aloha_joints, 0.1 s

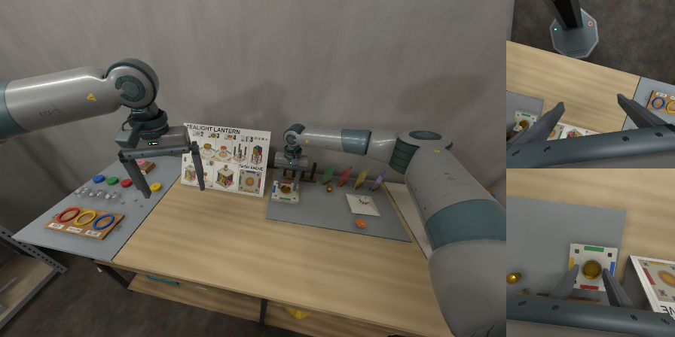R joints 87 42 -98 86 -92 81 -110, 674 -290 53, 0 0 -100, 42 91 0, 58. L joints 104 32 -83 114 -73 98 -96, 510 115 281, 0 0 -100, 0 100 0, 128. Torso joints 725. Base. Camera 141 -19 613, 77 -16 -62, -21 -98 0
[1.815, 0.567, -1.450, 1.994, -1.279, 1.712, -1.680, 1.00, 1.527, 0.728, -1.705, 1.509, -1.598, 1.405, -1.921, 0.45, 0.725, 0.000, 0.000, 0.000]

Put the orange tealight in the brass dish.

[1.816, 0.567, -1.450, 1.995, -1.279, 1.712, -1.679, 1.00, 1.575, 0.792, -1.690, 1.586, -1.574, 1.454, -1.913, 0.45, 0.725, 0.000, 0.000, 0.000]
